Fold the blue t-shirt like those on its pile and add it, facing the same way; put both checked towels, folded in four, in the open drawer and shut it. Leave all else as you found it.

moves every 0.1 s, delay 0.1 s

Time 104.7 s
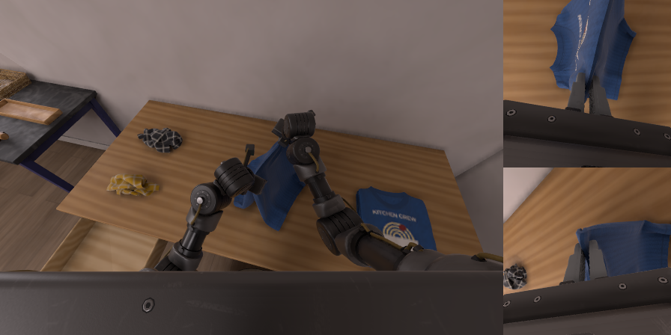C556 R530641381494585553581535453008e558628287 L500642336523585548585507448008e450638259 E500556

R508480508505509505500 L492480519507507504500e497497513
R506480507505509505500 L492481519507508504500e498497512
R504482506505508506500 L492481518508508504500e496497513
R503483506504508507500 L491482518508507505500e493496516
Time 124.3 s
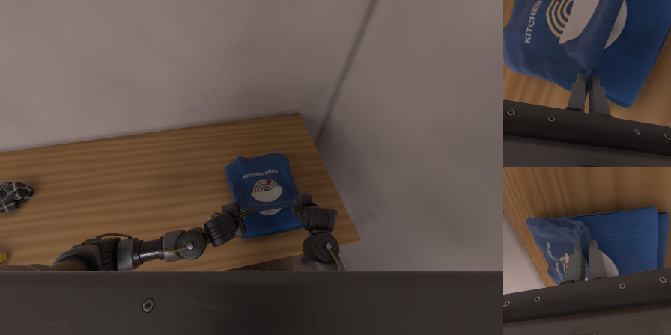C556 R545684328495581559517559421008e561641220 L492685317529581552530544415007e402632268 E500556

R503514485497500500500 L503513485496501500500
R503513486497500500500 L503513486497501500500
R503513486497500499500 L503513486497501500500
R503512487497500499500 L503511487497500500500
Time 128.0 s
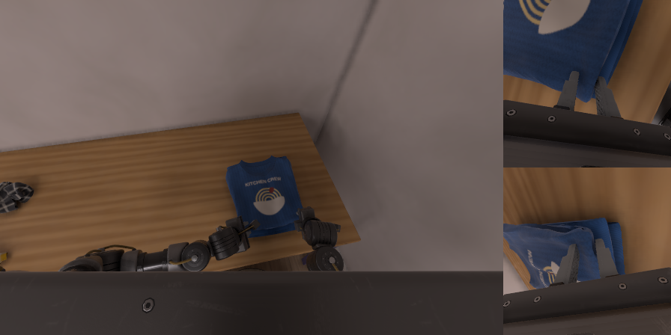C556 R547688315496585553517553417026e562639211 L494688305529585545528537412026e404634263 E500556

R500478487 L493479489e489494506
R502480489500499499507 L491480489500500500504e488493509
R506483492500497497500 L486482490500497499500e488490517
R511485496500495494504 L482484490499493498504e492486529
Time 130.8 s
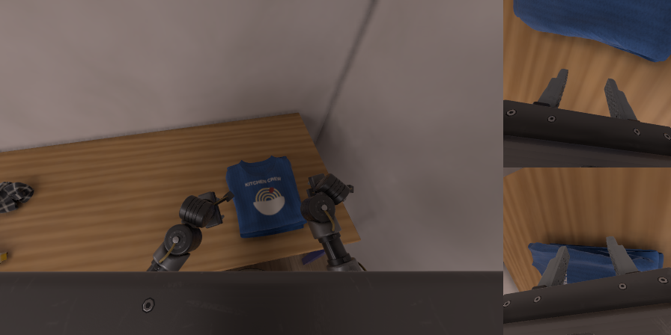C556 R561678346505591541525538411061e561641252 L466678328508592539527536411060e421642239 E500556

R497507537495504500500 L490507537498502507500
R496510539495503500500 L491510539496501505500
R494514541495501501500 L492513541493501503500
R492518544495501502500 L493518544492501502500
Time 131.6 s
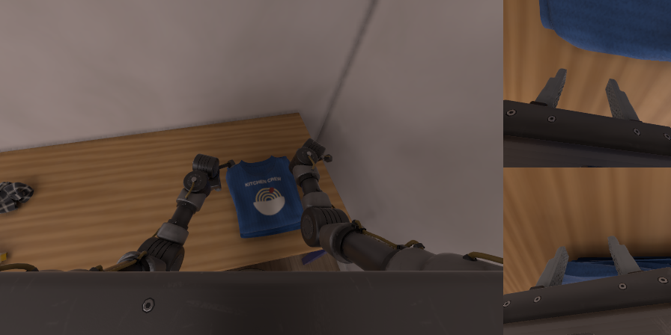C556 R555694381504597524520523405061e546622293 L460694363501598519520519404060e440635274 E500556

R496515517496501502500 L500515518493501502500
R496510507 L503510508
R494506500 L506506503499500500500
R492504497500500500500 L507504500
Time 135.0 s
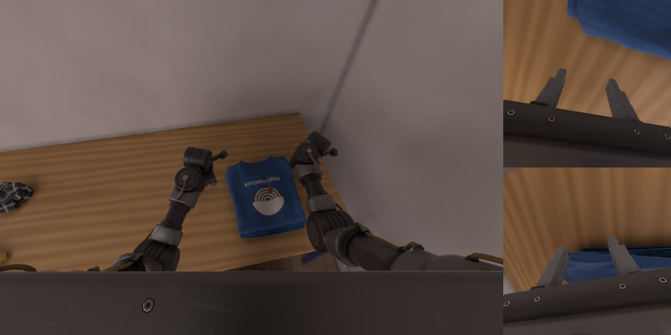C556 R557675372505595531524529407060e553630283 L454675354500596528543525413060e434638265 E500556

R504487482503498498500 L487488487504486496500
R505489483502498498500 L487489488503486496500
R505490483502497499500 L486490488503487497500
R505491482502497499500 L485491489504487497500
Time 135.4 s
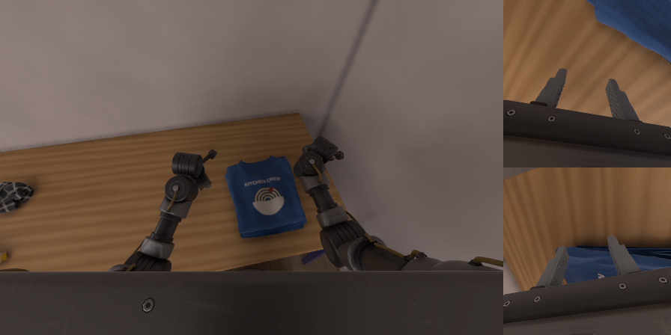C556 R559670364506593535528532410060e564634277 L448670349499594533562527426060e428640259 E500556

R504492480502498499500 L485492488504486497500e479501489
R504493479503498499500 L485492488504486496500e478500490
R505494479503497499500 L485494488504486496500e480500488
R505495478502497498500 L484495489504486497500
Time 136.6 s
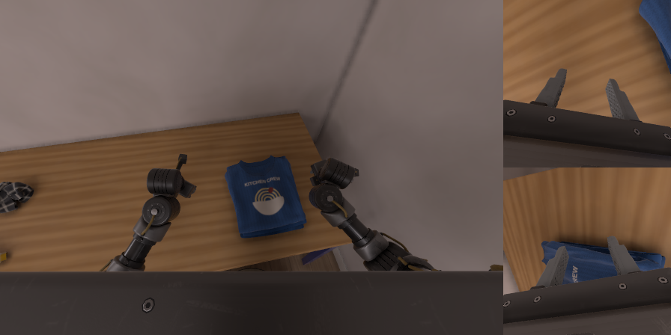C556 R563665346507591542535537414060e587635264 L435665340493590542587526458060e412639249 E500556

R501499499
R501499500
hold
L500500500
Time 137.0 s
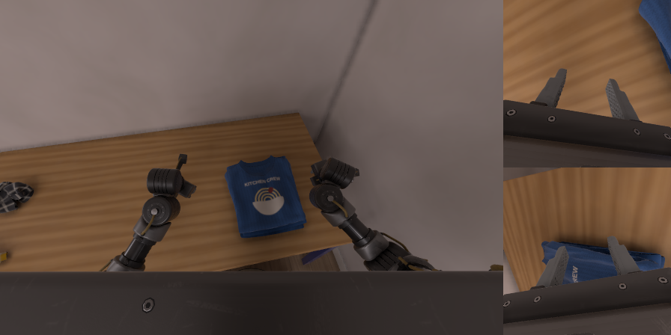C556 R563665346507591542535537414060e588635265 L435665340493590542587526458060e412639249 E500556

hold
hold
B500500501
B500500505
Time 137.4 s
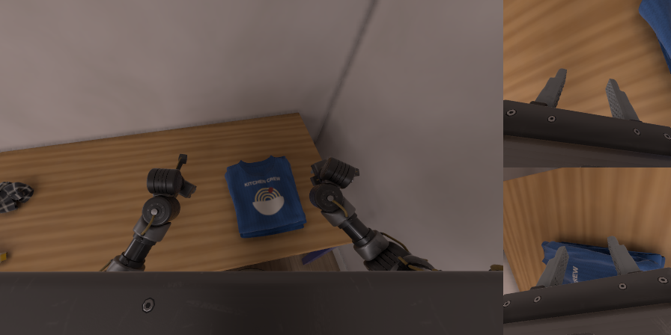C556 R563665346507591542535537414060e588635264 L435665340493590542587526458060e412639249 E500556

B500500512
B500500518
B501500524
R499499500 L499499500 B501500530
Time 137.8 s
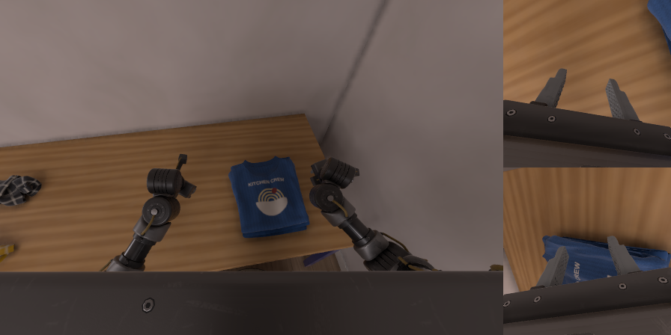C556 R563665346507591542535537414060e587635265 L435665340493590542587526458060e412639249 E500556

L499500500 B501500536
B501500541
R499500500 L499500499 B501500545
B501500550
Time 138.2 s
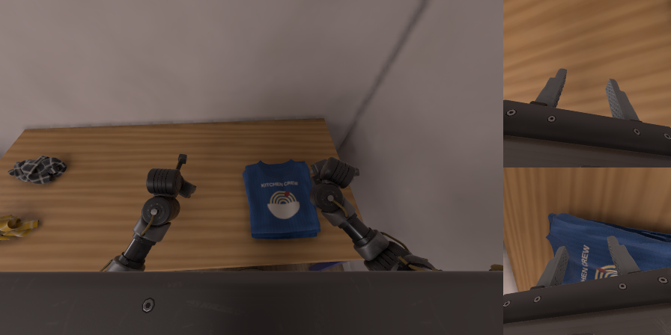C556 R563665346507591542535537414060e588635265 L434665340493590542587526458060e412640249 E500556

B501500556
R499500500500499500500 B501500561
B501500565
B501500568
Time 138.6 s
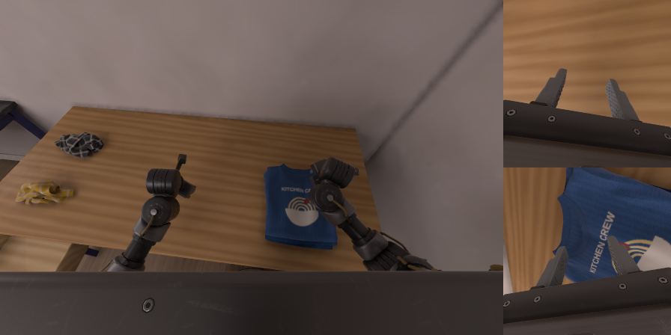C556 R563665346506591542536537414060e587635264 L434665340493590542587526458060e412640249 E500556

B501500571
B501500575
B502500578
B502500579
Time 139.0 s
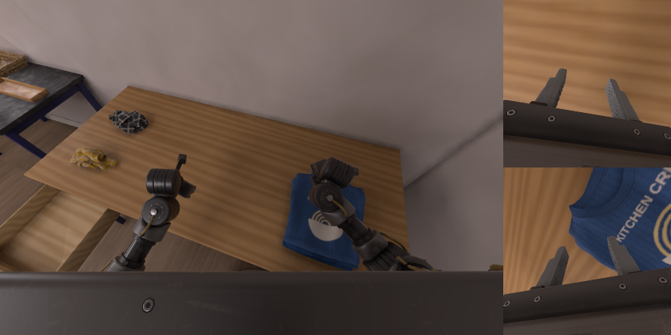C556 R563665347506591542536537414060e588635262 L434665340493590542587526458060e413640251 E500556

L499500500500499500500 B502500581
B501500583
B501500584
B502500583
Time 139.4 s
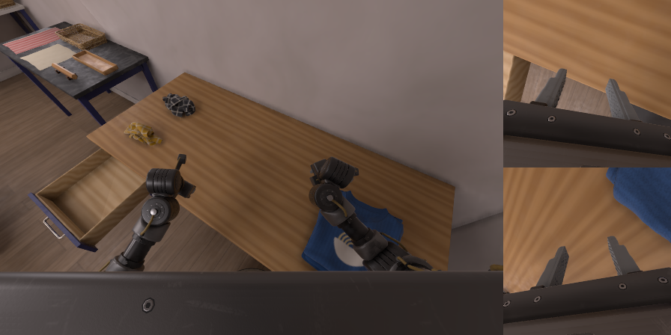C556 R563665347506591542536537414060e588635262 L434665340493590542587526459060e413639251 E500556

B502500584
B502500584
B502500584
R499499500 B501500581
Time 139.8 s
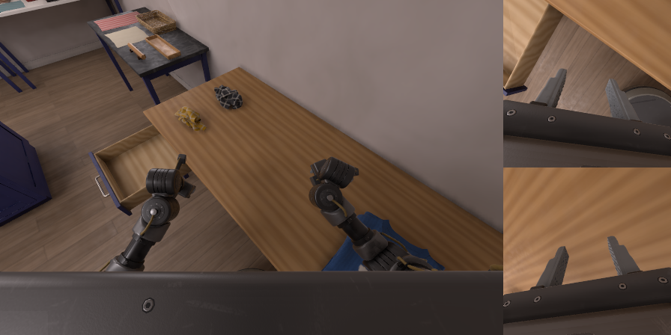C556 R563665346506591542536537414060e588635261 L434665339493591542587526459060e413639251 E500556

B501500580
B502500578
B502500575
B501500573
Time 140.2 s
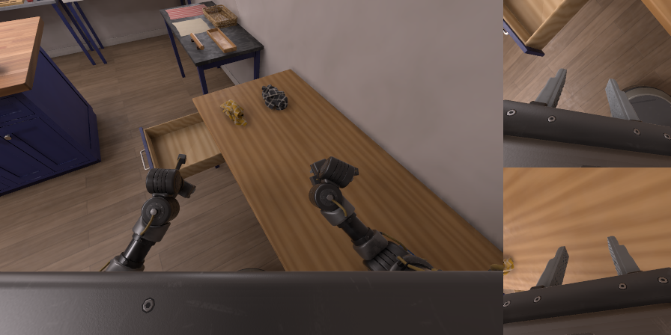C556 R563665347506591542536537414060e587635265 L434665340493590542587526459060e412639249 E500556

B501500569
B502500566
B502500561
R501500499 L501500500 B501500556
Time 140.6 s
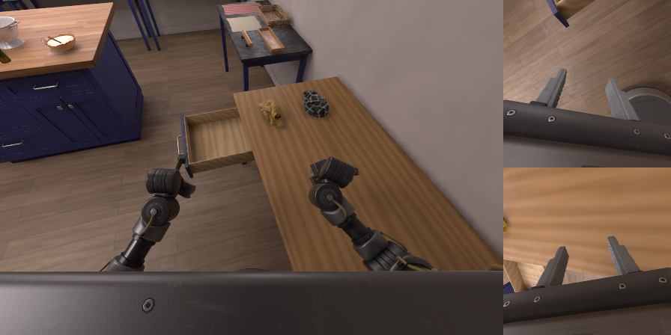C556 R563665347506591542536537414060e587635265 L434665340493590542587526459060e412639249 E500556

B501500552
B501500547
B501500542
R500500500 B500500536
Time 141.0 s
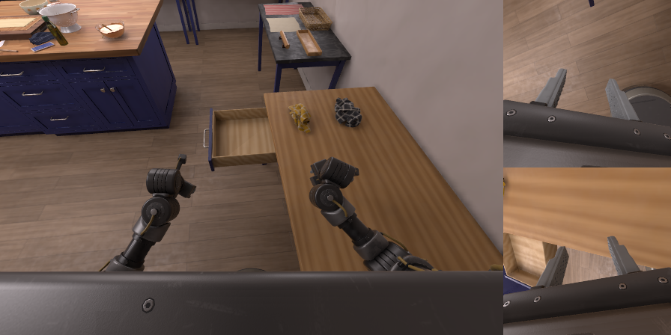C556 R563665346506591542536537414060e588635263 L434665340493590542587526459060e412639250 E500556

B500500531
L501500500 B501500525
B501500519
R501500500 L501500501500501500500 B500500513
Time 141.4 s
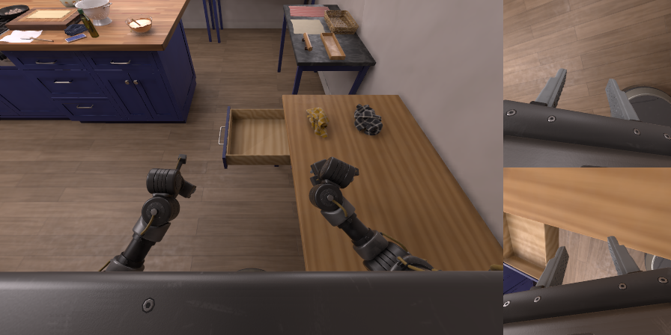C556 R563665346506591542536537414060e587635264 L435665340493590542587526459060e412639249 E500556

R502500500 B500500507
B502500502
B507500500
R500501500500501500500 B516500500
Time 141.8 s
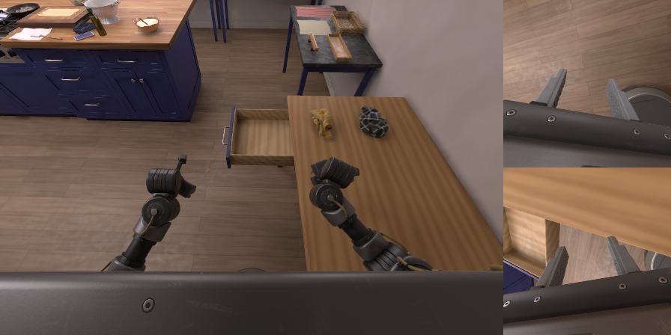C555 R563665347506590542536537414060e587636265 L435665340494590542587526458060e412640250 E500556

B525500500
B533500500
B541500500
B548500500
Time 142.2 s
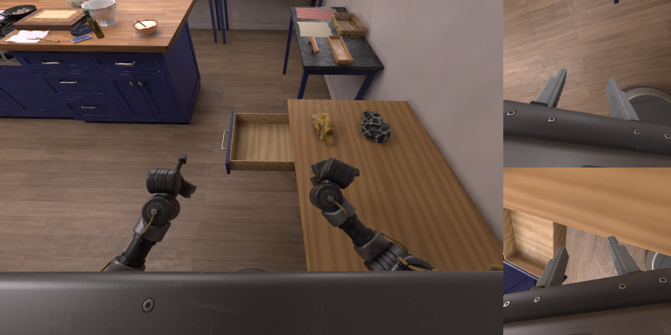C556 R563665346507590542535537414060e588635265 L435665340494590542587526458060e412640249 E500556

B553500500
B558500500
B563500501
B566500501
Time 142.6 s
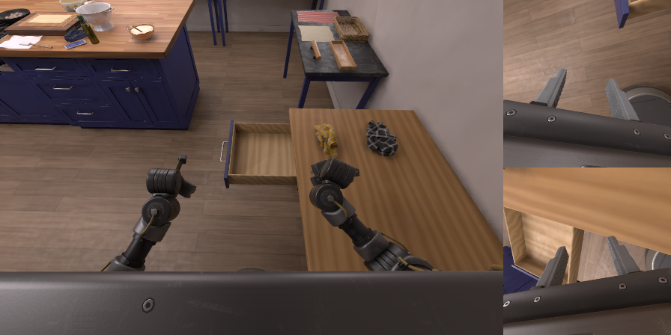C556 R563665346507590542535537414060e588635265 L435665340493590542587526458060e412640249 E500556

B568500500
B569500500
B569500500
B567500500
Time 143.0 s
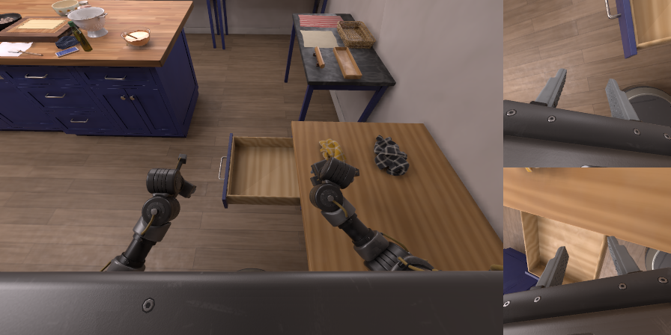C556 R563665346507591542535537414060e588635260 L435665340494590542587526458060e412640245 E500556

B565500500
R500499500 B560500500
B555500500
B550500500
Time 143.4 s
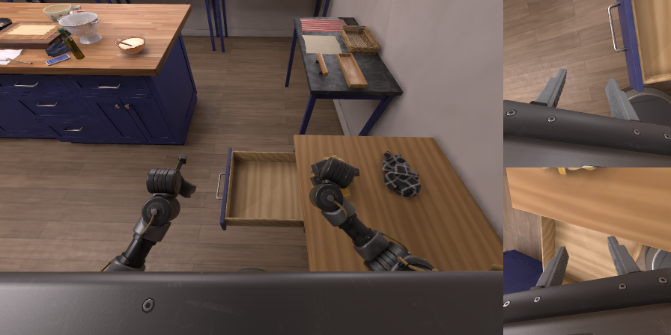C556 R563665346507591542535537414060e588635261 L435665339494591542587526458060e412639245 E500556

B544500500
B536500500
B528500500
B519500500
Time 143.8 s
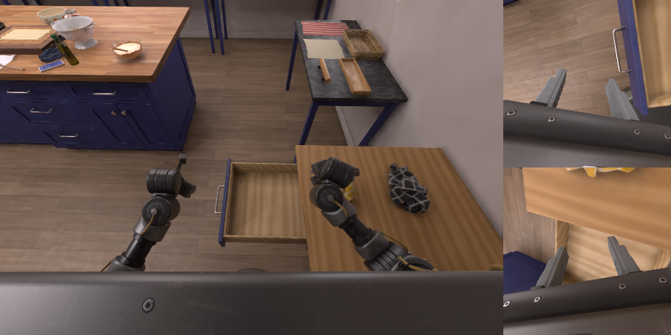C556 R563665346507591542535537414060e588635263 L435665339494591542587526458060e412639248 E500556

B510500500
B503500499
B500500494
B500500488
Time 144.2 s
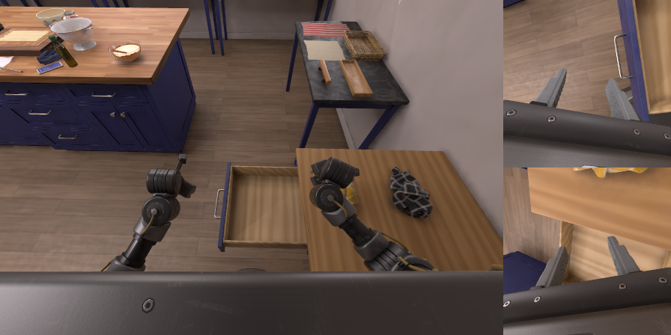C556 R563665347507591542535537414060e588635266 L435665340494590542587526458060e412640249 E500556

B500500481
B501500474
R501500500 L502500501 B501500468
B501500462
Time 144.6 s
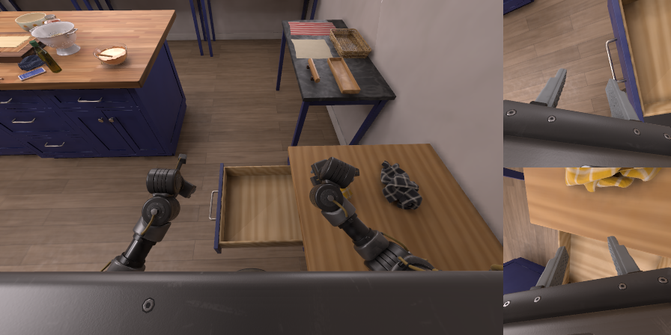C556 R563665346507591542535537414060e587635265 L435665340494590542587526458060e412640247 E500556

B501500457
B501500451
R501500500 B501500446
B502500441
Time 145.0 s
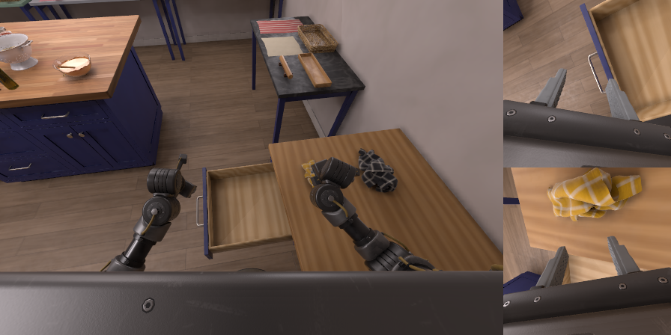C556 R564665346507591542535537414060e587635266 L435665340494590542587526458060e412640247 E500556

B502500437
L501499501 B502500433
B502500428
B502500426
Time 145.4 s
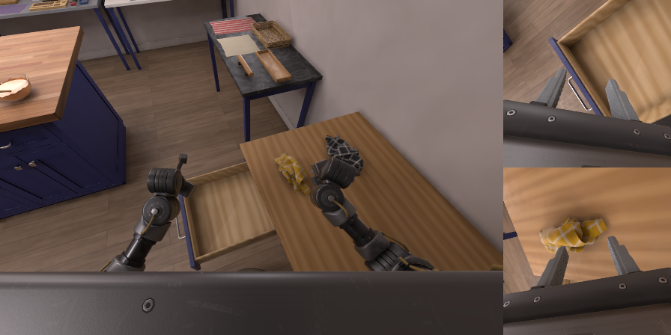C556 R564665346507591542535537414060e587635267 L435665340494590542587526458060e411639247 E500556

B502500423
B502500421
B502500419
R501500499 B502500417
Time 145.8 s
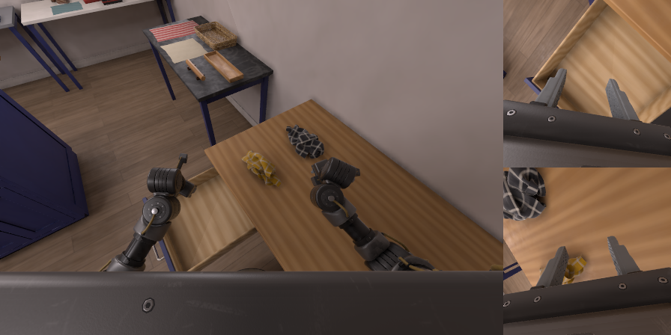C556 R564665346507591542535537414060e588635264 L435665340494590542587526458060e412639249 E500556

B502500417
B502500417
B502500416
B502500418
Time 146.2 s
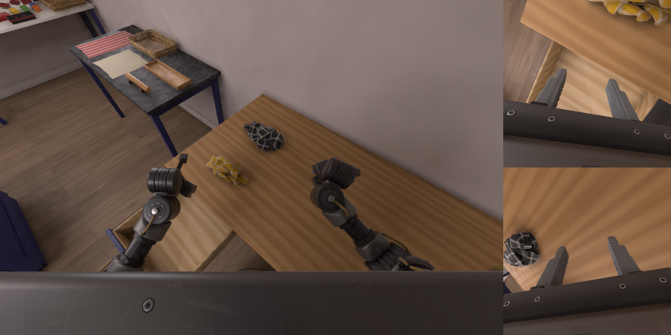C556 R564665346507591542535537414060e588635264 L435665340493590542587526458060e412639249 E500556

B502500419
B502500421
B502500423
R499500500 B502500425
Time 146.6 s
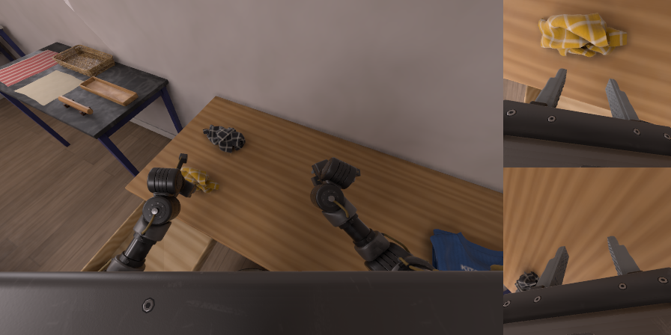C556 R564665346507591542535537414060e588635264 L435665340493590542587526458060e412639249 E500556

B502500430
B502500434
B502500438
B502500441
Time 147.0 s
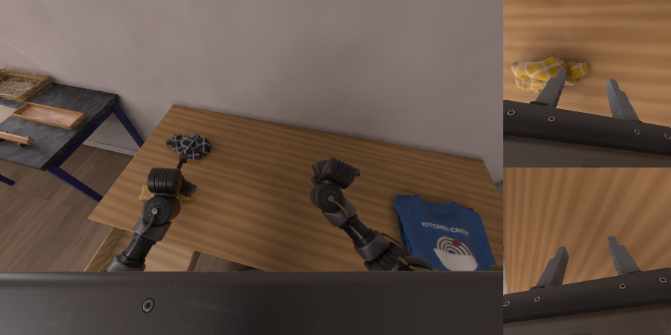C556 R564665346507591542535537414060e587635266 L435665340493590542587526458060e411639247 E500556

B501500446
L500500499 B501500452
B501500459
R499499500 L499500499 B501500464
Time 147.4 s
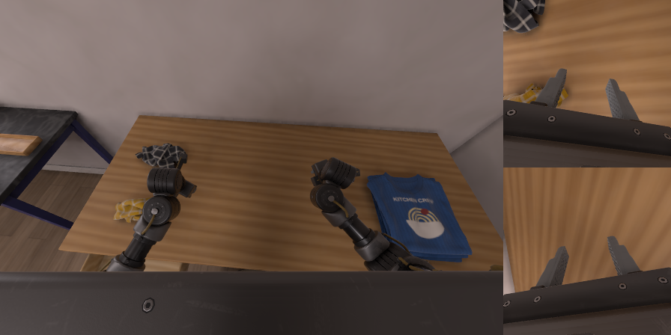C556 R563665346506591542535537414060e587635265 L435665340493590542587526458060e411639248 E500556

B501500470
B501500476
B501500482
R499501500 L499500500 B500500489
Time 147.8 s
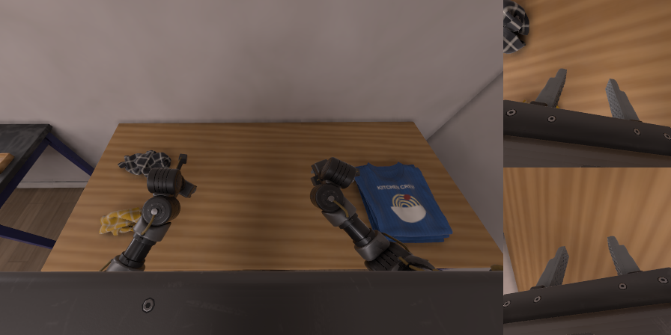C556 R563665346507591542535537414060e588635264 L435665340493590542587526458060e412639249 E500556

B500500495
R499500500
hold
hold
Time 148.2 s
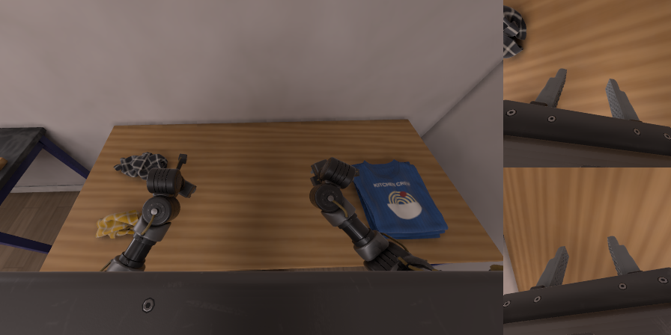C556 R563665346507591542535537414060e588635264 L435665340494590542587526458060e412640249 E500556

L500500500
hold
hold
E507500
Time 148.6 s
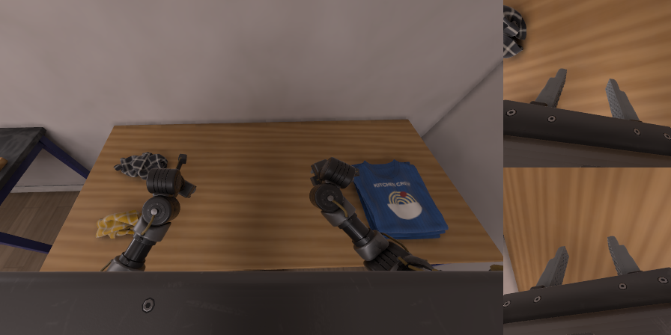C556 R563665346507591542535537414060e587635264 L435665340494590542587526458060e412640249 E500556

E530501
E561502
E589503
E601504
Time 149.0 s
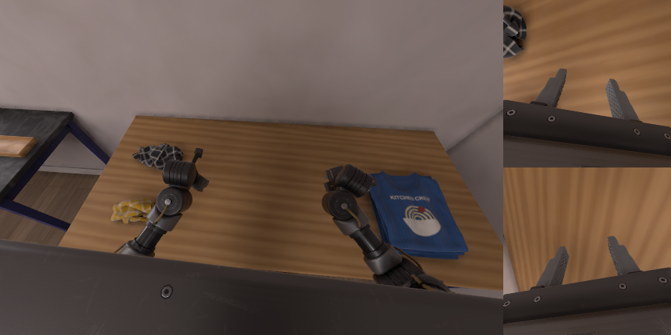C556 R586665330515591540516537409060e592635245 L459665351502590543576526441060e418639266 E512557

E592504
E564503
hold
hold
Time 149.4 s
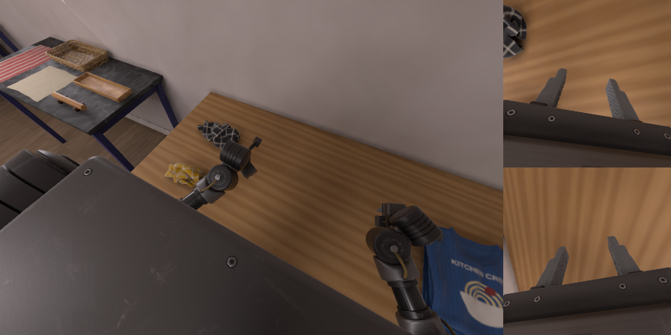C557 R613665297527591532486537408060e592635214 L500665357516590539553526419060e434639291 E531557

hold
hold
hold
hold
L494503499498493498500
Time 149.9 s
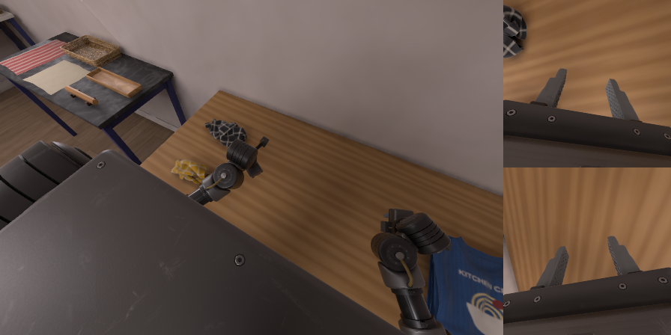C557 R614665296528591532485537408060e591635213 L500665357516591539554525419060e434639292 E531557

L489505498497486497500
L487506497496484496500
L486506497496484496503
L487507497496483496500
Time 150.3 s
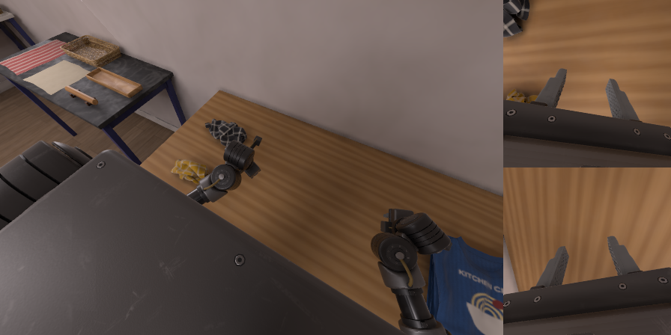C557 R614665296528591532485537408060e591635213 L495668356512592537573517434063e431639291 E531557

L488507498496483497500
L488507498496484497500
L488506498496484496500
L488506498496484496500
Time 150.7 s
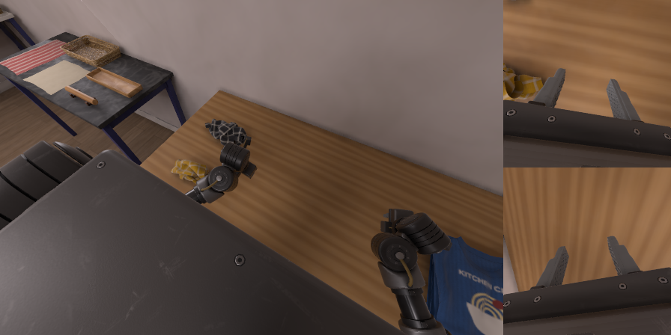C557 R614665296528591532485537408060e591635213 L490670356509593535586510451063e428638291 E531557

L488506498496484496500
L488506498496484496500
L488507498496484496503
L489507499496483497500
